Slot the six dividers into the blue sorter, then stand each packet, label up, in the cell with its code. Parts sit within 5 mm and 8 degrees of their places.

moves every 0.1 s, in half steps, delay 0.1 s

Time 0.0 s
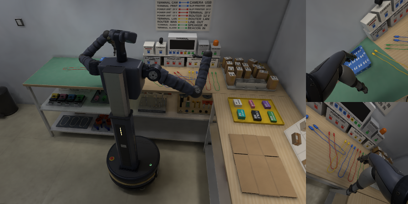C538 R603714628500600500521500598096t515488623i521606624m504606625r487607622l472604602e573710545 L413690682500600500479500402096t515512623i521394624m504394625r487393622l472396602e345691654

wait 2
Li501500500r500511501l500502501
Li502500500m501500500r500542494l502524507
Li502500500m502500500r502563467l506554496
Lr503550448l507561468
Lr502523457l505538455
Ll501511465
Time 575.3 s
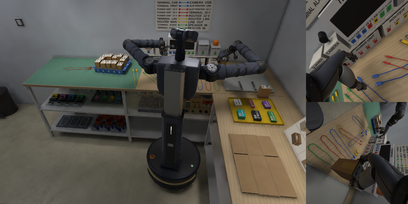C538 R657709654526585545404517523048t515515624i524580625m506578625r490542556l478542551e681670552 L531724708500600500474500403086t515504624i524403625m506403626r490460566l479460559e448663658

B500500450
L502500499 B500500444
R501498497 B500500439
B500500434
B500500429
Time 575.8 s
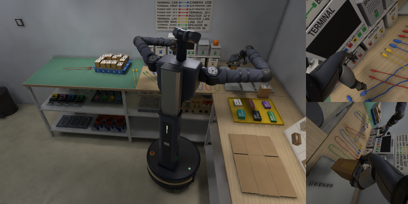C538 R675708627535585539411517543048t515515624i524580625m506578625r490542556l478542551e678670523 L563724707500600500455500411086t515504624i524403625m506403626r490460566l479460559e472663675

B500500425
B500500422
R499500498 B500500419
L502500499 B500500417
B500500415
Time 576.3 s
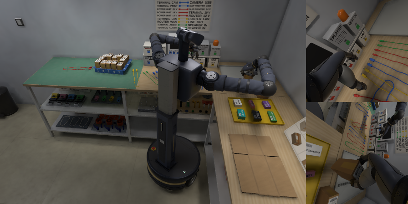C538 R690709585545585527427517567048t515515624i524580625m506578625r490542556l478542551e662670484 L606724694500600500431500428086t515504624i524403625m506403626r490460566l479460559e510663690

R499498498 B500500414
B500500413
B500500413
B500500414
B500500416
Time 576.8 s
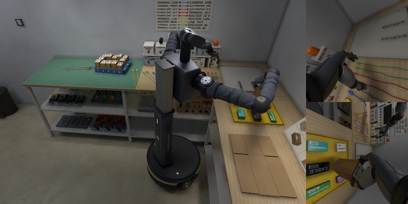C538 R691709536551585512452517586048t515515624i524580625m506578625r490542556l478542551e634671450 L647724666500600500412500453086t515504624i524403625m506403626r490460566l479460559e554663693

B500500418
L498498501 B500500420
B500500423
B500500426
R498498501498500501500 B500500430
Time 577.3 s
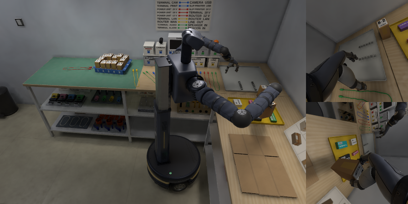C538 R679709493552585496479517596048t515515624i524580625m506578625r490542556l478542551e599671427 L674724631500600500402500481086t515504624i524403625m506403626r490460566l479460559e593663683

L498500501 B500500435
B500500441
R499498503 B500500446
B500500452
R501498502 L499500503 B500500458
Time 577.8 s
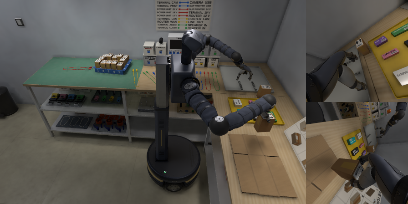C538 R663709465550586485500517598048t515515624i524580625m506578625r490542556l478542551e571670418 L687724600500600500400500502086t515504624i524403625m506403626r490460566l479460559e619663669

B500500465
L499500503 B500500472
R499498503 B500500478
B500500485
R500498504 L498500504 B500500492
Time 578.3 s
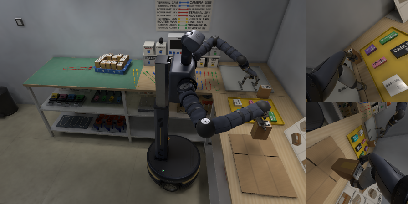C538 R654708454548586480510517598048t515515624i524580625m506578625r490542556l478542551e557670415 L690724586500600500401500512086t515504624i524403625m506403626r490460566l479460559e629663661

hold
R501498502
hold
hold
R501498502 L502500499t500501500i500499500m500499500
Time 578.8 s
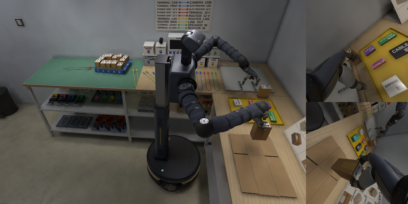C538 R653708454548586480510518598048t515515624i524580625m506578625r490542556l478542551e557670415 L690724586500600500401500512086t515504624i524403625m506403626r490460566l479460559e629663661

R510498513500502500500 L512500504i500498500
R523498526 L529500508t500501500
R541500548500506500500 L552498513m500499500
R558500565500508500500 L570498516
R567498576500508500500 L582500520500502500500
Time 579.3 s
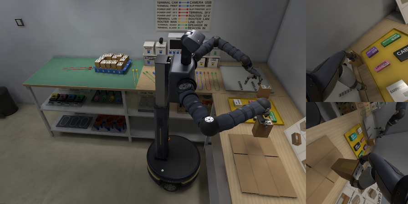C538 R662709463547586478514518598048t515515624i524580625m507578625r490542556l478542551e568668418 L700723588499600500401499512089t515505624i524401625m506401626r490460566l479460559e632664658

R572498580502510499500e586472534 L588500521e521502473
R572498583501510497500 L588498521e522500468
R570496581501510497500 L586496522e527506463
R570496581501510497500 L582498520501502497500e525512464
R572498580500510500500 L577500519e524512462
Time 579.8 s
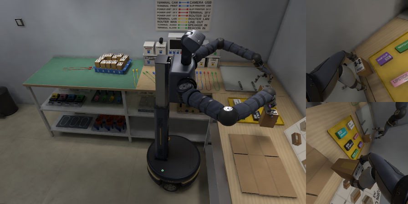C538 R681708484545586474523517596048t515515624i524580625m507578625r490542556l478542551e591661429 L723723594499600500401499514089t515505624i524401625m506401626r490460566l479460559e638666649

R572500580500508500500 L559500513e520512467
R572498580501508497500 L538498509e513506476
R570496581501510497500 L519498505
R569496579501510497500
R568498578501508497500
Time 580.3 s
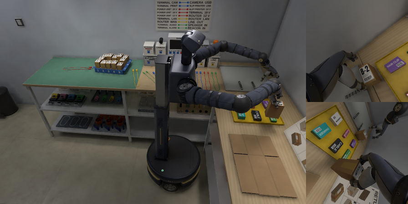C538 R700708505543586471531516594048t515515624i524580625m507578625r490542556l478542551e611659449 L733723596500600500401500514089t515505624i524401625m506401626r490460566l479460559e642667644

R563498572499508498500
R548498555499508498500e536498567
R531498535e524498546
R516496514e512500523
Re504502507
